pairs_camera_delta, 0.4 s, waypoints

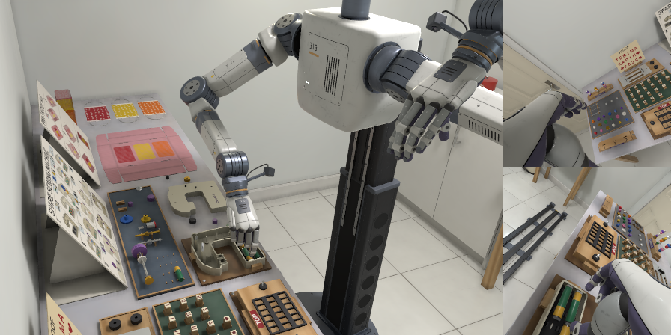R -11 210 1283, -4 88 48, 33 46 -82, 32, tips 15 14 125, 15 79 125, 6 43 74, -10 40 65, -22 39 57. L 277 -43 781, -4 88 48, 85 -22 48, 96, tips 15 12 123, 21 -106 124, 4 -106 125, -13 -107 122, -28 -104 102. Base. Camera 859, 4 -88 -48

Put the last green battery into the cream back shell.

R: position x=-47 y=-19 z=-29 rotation rx=-0.7 ry=+14.1 rz=+7.7 grip=-20 thumb thumb_x=+0 thumb_y=+12 thumb_z=+0 index index_x=+0 index_y=-14 index_z=+0 middle middle_x=+0 middle_y=+1 middle_z=+0 ring ring_x=+0 ring_y=+1 ring_z=+2 little little_x=+1 little_y=+0 little_z=+2 | L: position x=+0 y=+0 z=+0 | base forward=+0 left=+0 turn_left=+0.0
